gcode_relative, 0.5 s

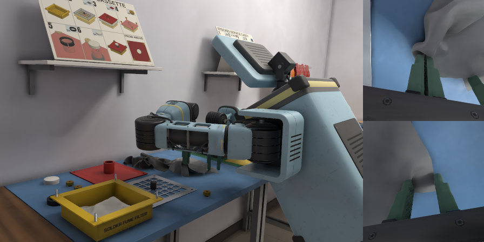R 439 -41 23, 0 -1 -100, -65 -76 1, 31. L 490 88 63, 0 0 -100, 1 -100 0, 2. Base. Camera -293 997 410, 66 -74 -15, -74 -67 4

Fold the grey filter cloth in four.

T1 G91 G1 X-3.4 Y3.8 Z1.1 A0.4 B0.0 C4.7 S28.1
T2 G91 G1 X0.0 Y0.0 Z0.0 A0.0 B0.0 C0.0 S0.0
